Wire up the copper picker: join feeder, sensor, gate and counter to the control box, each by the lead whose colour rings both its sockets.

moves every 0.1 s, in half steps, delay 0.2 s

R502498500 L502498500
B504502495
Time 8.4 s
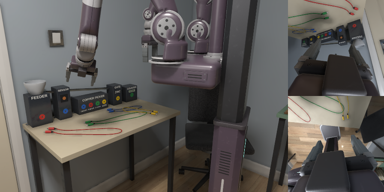C516 R508537539500600500550500587094e549426521 L429553483466573559406476476094e471446443

B513509481
B525516463
B536522448
B542525441
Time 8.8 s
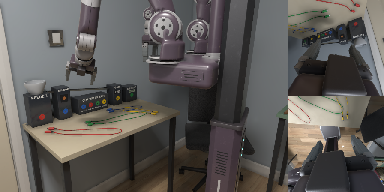C516 R508536541499600500553500585094e548426521 L427553488468573560405476479094e468446445

B543526438
B538523445
B531518455
B519511472
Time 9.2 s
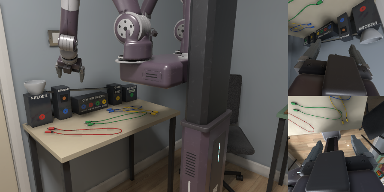C516 R499537548500600500567499574094e537426522 L409554511480573565403477497094e445446460

hold
hold
hold
hold
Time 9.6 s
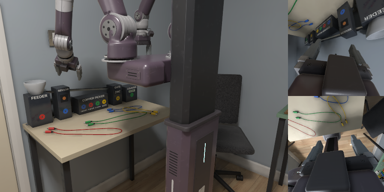C516 R498537552500600500572500569094e533426523 L405554521485574566403476503094e435446470

hold
L496502502
hold
hold
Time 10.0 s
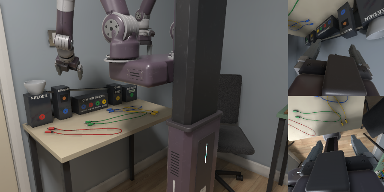C516 R498537552500600500572500569094e532426523 L406554520484573566403476503094e435446470

hold
hold
L511516493492506499495
L519536485482514499488
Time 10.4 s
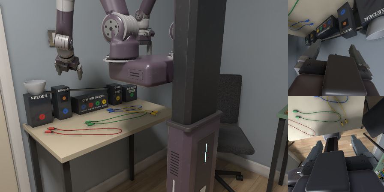C516 R498536552500600500572500569094e532426523 L406553520484573566403476503094e435446470

L524546480476520498500
L526550474472522498481
L524550468472522500500
L518546467472522502491
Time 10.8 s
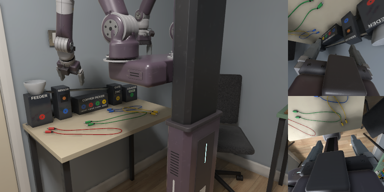C516 R498537552500600500572500569094e532426523 L410562517492582557404479517092e433448472

L515544465472524504500
L513542465471524506493
L509540463471524506500
L505538462473524506492
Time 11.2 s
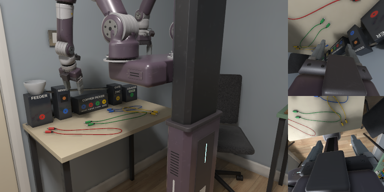C516 R498537552500600500572500569094e532426523 L413572510499592539409483538060e430452476

L499536464473524510500
L495534466475524510493
L488530467475524512500
L484526471477524512492
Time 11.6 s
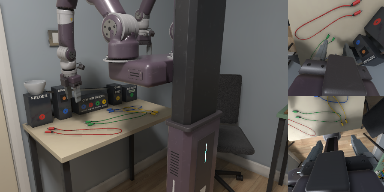C516 R498537552500600500572500569094e532426523 L413581502498598519419488558045e428457480

L482524473477524514500
L480524474477526516493
L476522478479526516500
L473518482481526517495
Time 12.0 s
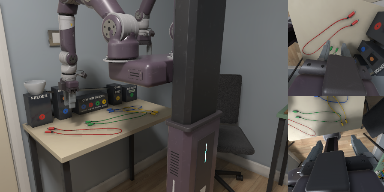C516 R498537552500600500572500569094e532426523 L409588495491600502433492573030e426462484

L469516488483528519500
L468516494485528519500
L468514498487526519500
L466512503486526521500
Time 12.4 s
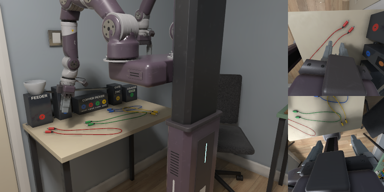C516 R498537552500600500572500569094e532426523 L403592492477597492450496587025e427468487

L465510509488528521500
L465510515490530521500
L466508520492528522500
L470508526494528522500
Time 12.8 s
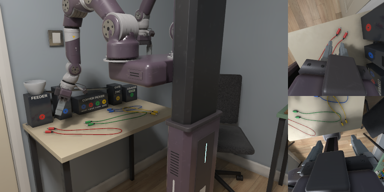C516 R498537552500600500572500569094e532426523 L395595494461591489470499595025e428474490

L472516530494528522500
L472526530497526520500
L476540520499518512500
L483544509502510506500
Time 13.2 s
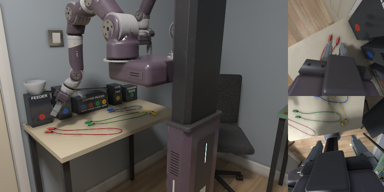C516 R498536552500600500572500569094e532426523 L388599500445584495491501600025e430481492

L494530502
hold
hold
hold
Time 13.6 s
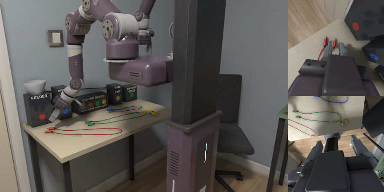C516 R498537552500600500572500569094e532426523 L384606502442581498497500600025e428492493

hold
L500498498
hold
hold
hold
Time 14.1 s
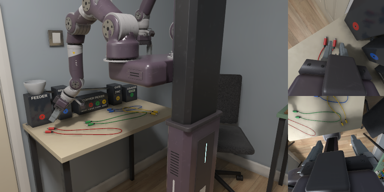C516 R498537552500600500572500569094e532426523 L384606502442581499497500600025e428492493

hold
hold
L502496498
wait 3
L498524498500502500500
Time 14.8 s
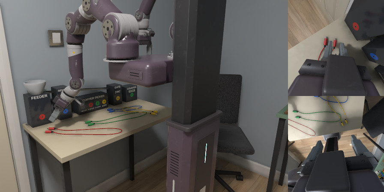C516 R498537552500600500572500569094e532426523 L385606502442581499497500600025e428491493

L494546496500504500500
L492550495
L494542498
L500528500
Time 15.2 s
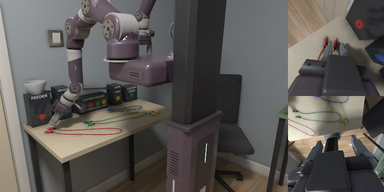C516 R498537552500600500572500569094e532426523 L383613501442581499499500600025e427496492

L502514500
L502504500
hold
hold
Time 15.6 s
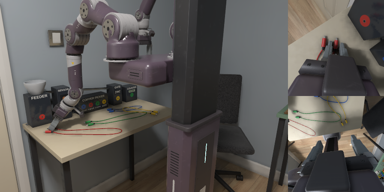C516 R498536552500600500572500569094e532426523 L383618501441581500499500600025e427503492

L502504498500502498475
hold
L500504500500500500500
hold
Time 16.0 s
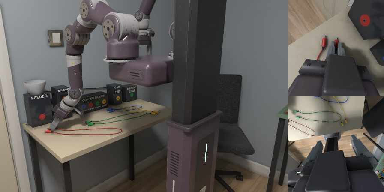C516 R498537552500600500572500569094e532426523 L383618501442581500500500600011e427503492

hold
hold
Re500502500 L500474500500508500500e505476488
L504444504500518500500
L519428517500524500500
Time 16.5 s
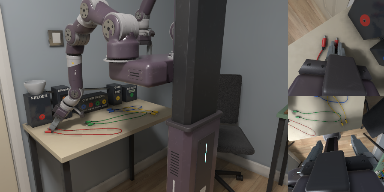C516 R498537552500600500572500569094e532426523 L383618501441581500499500600011e427503492

L538432533500528500500
L556454554500528500500
L571476569500528500500
L579488576500526500500
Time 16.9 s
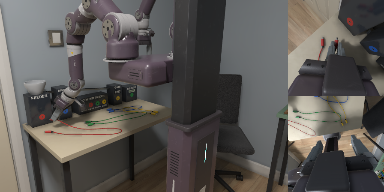C516 R498536552500600500572500569094e532426523 L387605505442581510516500599011e430490490

L580494578500526498500
L580494578500526498500
L583492576500526500500
L583492576500526500500
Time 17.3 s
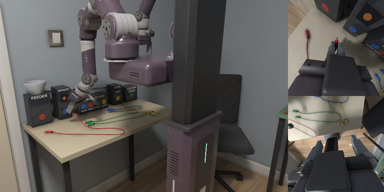C516 R498537552500600500572500569094e532426523 L403601521445581520535500594011e442486499

L580494578502526498500
L572500580502526498500
L562508579500528498500
L535522573500530498500
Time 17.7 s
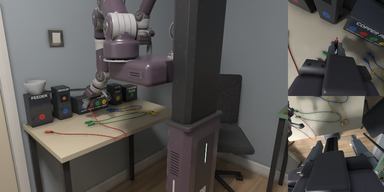C516 R498536552500600500572500569094e532426523 L421600538450581530552501585011e455486507

L507534565502528498500
L488528549502518500500
L480512533500508500500
L480502525
